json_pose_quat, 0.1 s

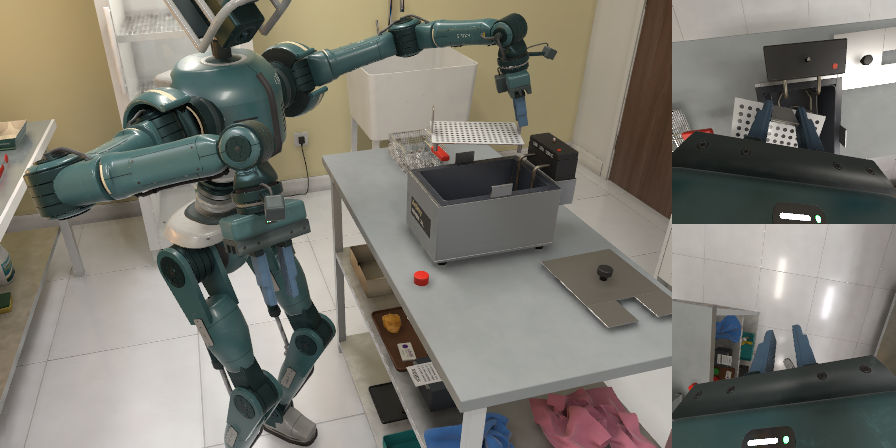R 491 -443 289, 29 -16 -94, -39 -92 4, 24. L 580 399 285, 22 10 -97, 44 -90 1, 32. Base. Camera 920 -959 779, -47 73 -50, 85 52 -3
{"right": {"position": [0.491, -0.443, 0.289], "rotation": [0.051, 0.967, -0.192, 0.161], "gripper": 0.024}, "left": {"position": [0.580, 0.399, 0.285], "rotation": [0.023, -0.967, -0.224, -0.119], "gripper": 0.032}, "base": [0.000, 0.000, 0.000]}

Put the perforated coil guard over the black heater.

{"left": {"position": [0.593, 0.368, 0.270], "rotation": [0.036, -0.938, -0.326, -0.110], "gripper": 0.000}}
